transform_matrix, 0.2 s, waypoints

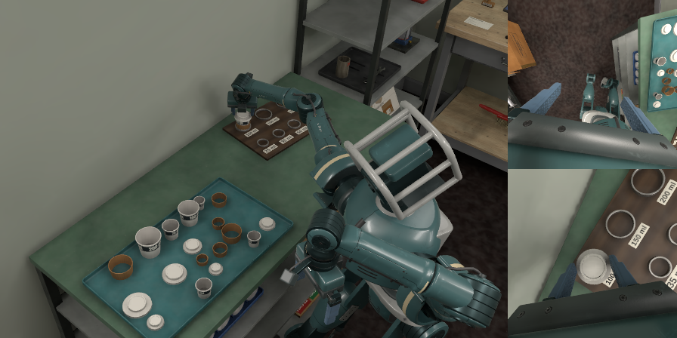R 40 -876 85, -20 -37 -91, -88 48 0, 60. L 377 176 428, 0 0 -100, 0 -100 0, 110. Base. Camera 820 736 1422, -34 -66 -67, -90 44 2
right matrix: -0.435 -0.877 -0.203 0.040 -0.795 0.481 -0.371 -0.876 0.423 0.000 -0.906 0.085; gripper: 0.060
left matrix: 1.000 0.000 0.001 0.377 0.000 -1.000 -0.001 0.176 0.001 0.001 -1.000 0.428; gripper: 0.110
base: 0.000 0.000 0.000

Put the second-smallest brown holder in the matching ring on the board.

right matrix: -0.435 -0.877 -0.204 0.042 -0.795 0.480 -0.371 -0.873 0.423 0.001 -0.906 0.099
left matrix: 1.000 0.000 0.001 0.377 0.000 -1.000 0.000 0.176 0.001 0.000 -1.000 0.428
